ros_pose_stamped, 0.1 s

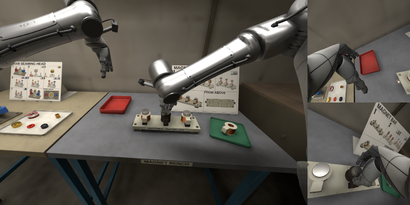R 580 -174 97, 0 2 -100, 74 -67 -1, 46, tips 14 20 134, 25 81 135, 7 82 135, -11 43 71. L 677 86 278, 0 0 -100, -100 0 0, 104, tips 9 10 133, 25 -112 135, 6 -113 135, -11 -113 131. Camera 144 -19 394, 86 -18 -48, -20 -98 0
right_pose: {position: {x: 0.5802, y: -0.1739, z: 0.0972}, orientation: {x: -0.915, y: -0.404, z: -0.002, w: 0.008}}
right_gripper: {position: 0.0456}
right_thumb: {thumb_x: 0.0135, thumb_y: 0.0197, thumb_z: 0.1338}
right_index: {index_x: 0.0254, index_y: 0.0813, index_z: 0.1354}
right_middle: {middle_x: 0.0067, middle_y: 0.0817, middle_z: 0.1353}
right_ring: {ring_x: -0.0108, ring_y: 0.0432, ring_z: 0.0714}
left_pose: {position: {x: 0.6775, y: 0.0857, z: 0.2783}, orientation: {x: 0.707, y: -0.707, z: -0.001, w: 0.000}}
left_gripper: {position: 0.1037}
left_thumb: {thumb_x: 0.0088, thumb_y: 0.0099, thumb_z: 0.1331}
left_index: {index_x: 0.0249, index_y: -0.1125, index_z: 0.1348}
left_middle: {middle_x: 0.0065, middle_y: -0.1126, middle_z: 0.1353}
left_ring: {ring_x: -0.0113, ring_y: -0.1132, ring_z: 0.1313}

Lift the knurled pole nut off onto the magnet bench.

right_pose: {position: {x: 0.5790, y: -0.1739, z: 0.0972}, orientation: {x: -0.984, y: -0.181, z: 0.003, w: 0.002}}
right_gripper: {position: 0.0458}
right_thumb: {thumb_x: 0.0133, thumb_y: 0.0194, thumb_z: 0.1342}
right_index: {index_x: 0.0254, index_y: 0.0814, index_z: 0.1354}
right_middle: {middle_x: 0.0068, middle_y: 0.0810, middle_z: 0.1353}
right_ring: {ring_x: -0.0108, ring_y: 0.0432, ring_z: 0.0715}
left_pose: {position: {x: 0.6775, y: 0.0860, z: 0.2784}, orientation: {x: 0.707, y: -0.707, z: -0.001, w: 0.000}}
